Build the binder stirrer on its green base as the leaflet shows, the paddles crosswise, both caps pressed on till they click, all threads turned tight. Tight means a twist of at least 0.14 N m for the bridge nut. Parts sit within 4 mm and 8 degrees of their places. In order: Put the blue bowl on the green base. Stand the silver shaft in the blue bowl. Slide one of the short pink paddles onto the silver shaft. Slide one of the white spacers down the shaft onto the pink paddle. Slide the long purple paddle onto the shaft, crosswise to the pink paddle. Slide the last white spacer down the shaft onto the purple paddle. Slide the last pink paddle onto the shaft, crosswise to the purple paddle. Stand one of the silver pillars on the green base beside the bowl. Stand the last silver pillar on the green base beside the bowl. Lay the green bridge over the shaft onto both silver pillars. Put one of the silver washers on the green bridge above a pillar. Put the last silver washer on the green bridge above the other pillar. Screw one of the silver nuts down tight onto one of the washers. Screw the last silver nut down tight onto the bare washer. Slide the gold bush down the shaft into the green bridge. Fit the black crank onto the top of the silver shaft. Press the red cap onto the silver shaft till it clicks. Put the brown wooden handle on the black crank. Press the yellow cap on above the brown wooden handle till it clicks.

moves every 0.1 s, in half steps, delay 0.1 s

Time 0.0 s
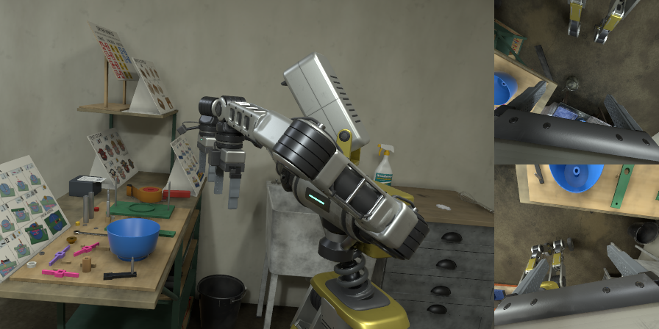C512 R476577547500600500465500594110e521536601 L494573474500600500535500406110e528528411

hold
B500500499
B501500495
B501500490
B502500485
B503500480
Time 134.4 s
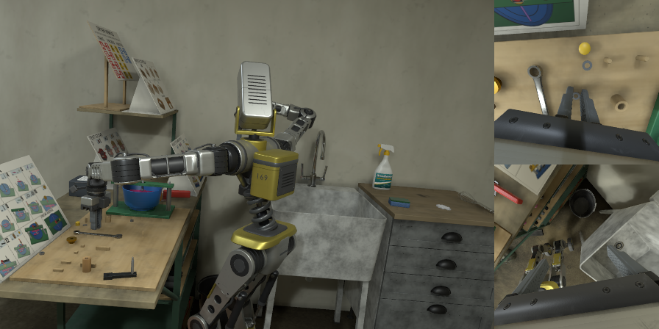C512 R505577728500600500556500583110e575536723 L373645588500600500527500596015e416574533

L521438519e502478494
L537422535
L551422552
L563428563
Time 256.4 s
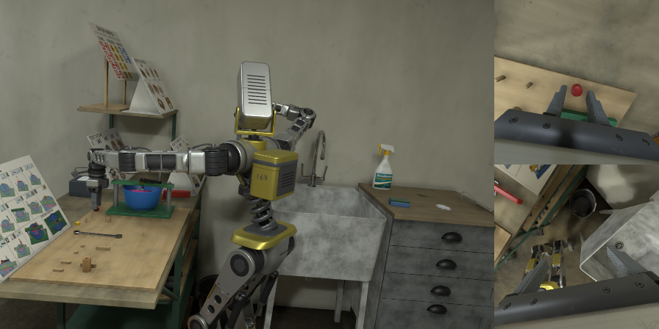C512 R505577728500600500556500583110e575536723 L355643635500600500495500600037e405578584

hold
hold
L500500500500500500463
hold
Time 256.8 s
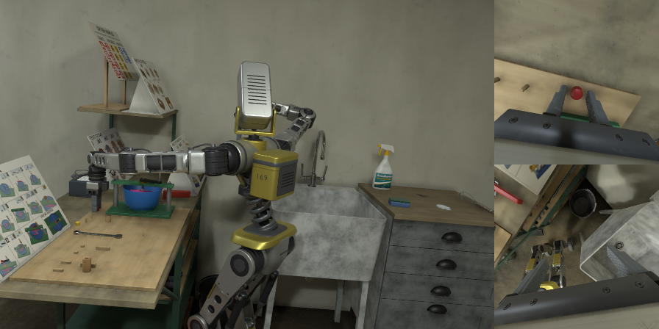C512 R505577728500600500556500583110e575536723 L355645635500600500495500600037e405579584

hold
hold
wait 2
L500478500
L500454500
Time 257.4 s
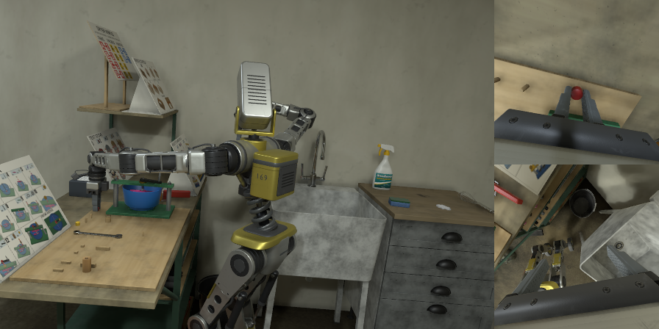C512 R505577728500600500556500583110e575536723 L355645635500600500495500600020e405579584

L500430500
L504414501
Re500500500 L514396505e496444488
L525386505
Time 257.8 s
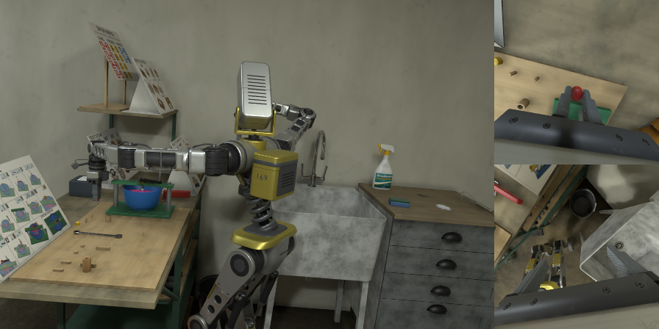C512 R505577728500600500556500583110e575536723 L355631635500600500495500600020e404573582

L542388507
L558396511
L580414514
L597434518
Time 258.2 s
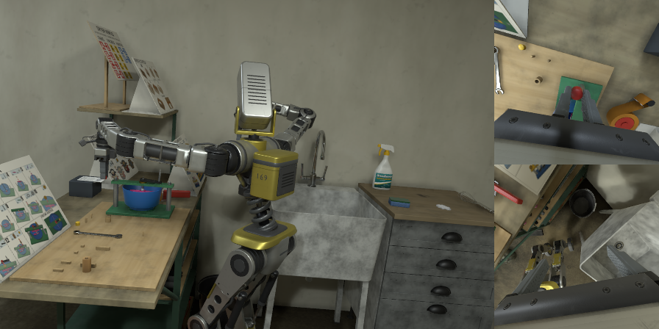C512 R505577728500600500556500583110e575536723 L364607637500600500495500600020e404561577

L610462520
L616484522
L613506522
L601522519
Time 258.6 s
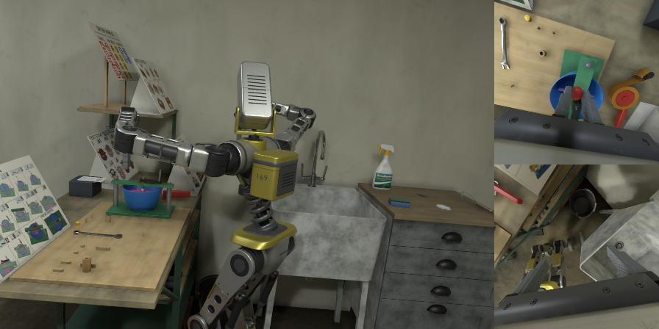C512 R505577728500600500556500583110e575536723 L387597640499600500495500600020e405557572

L573530514
L545530509
L521520505
hold
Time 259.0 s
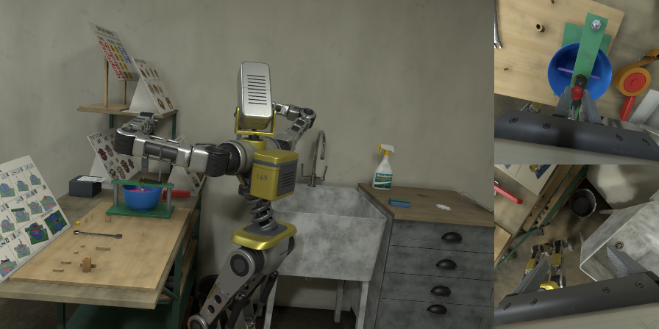C512 R505577728500600500556500583110e575536723 L403602643500600500495500600020e405559572

hold
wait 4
L502500501
hold
hold
